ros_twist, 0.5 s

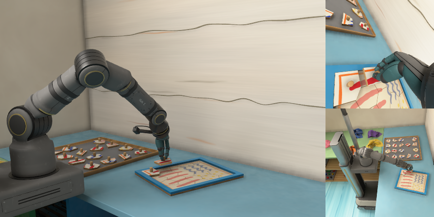R 525 -88 820, 2 1 -100, 88 47 2, 5, tips 13 31 104, 18 49 105, 3 48 104. Base. Camera -424 -1091 1228, 68 71 -16, 72 -69 -3

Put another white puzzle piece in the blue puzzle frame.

twist: {linear: {x: 0.000, y: -0.001, z: -0.041}, angular: {x: -0.02, y: 0.00, z: -0.02}}
gripper: {position: 0.000}
thumb: {thumb_x: 0.000, thumb_y: 0.000, thumb_z: 0.000}
index: {index_x: 0.000, index_y: 0.000, index_z: 0.000}
middle: {middle_x: 0.000, middle_y: 0.000, middle_z: 0.000}
cmd_vel: {linear: {x: 0.000, y: 0.000}, angular: {z: 0.000}}
